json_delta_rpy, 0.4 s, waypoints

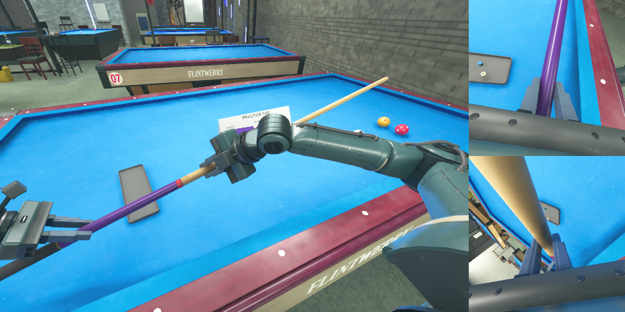R 493 -130 231, 55 51 -66, -67 -21 -72, 19. L 498 170 146, 0 -83 -56, -100 0 0, 23. Base. Head -24 36. Camera 110 -35 555, 74 -33 -59, -41 -91 0

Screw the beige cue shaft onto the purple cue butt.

{"right": {"position": {"x": 1.3, "y": 0.9, "z": 1.4}, "rotation": {"roll": -0.3, "pitch": 18.1, "yaw": -4.9}, "grip": 0.00}, "left": {"position": {"x": -1.1, "y": 1.1, "z": 0.9}, "rotation": {"roll": -0.4, "pitch": -15.3, "yaw": 4.1}, "grip": 0.00}, "head": {"pan": 0.1, "tilt": 0.0}}
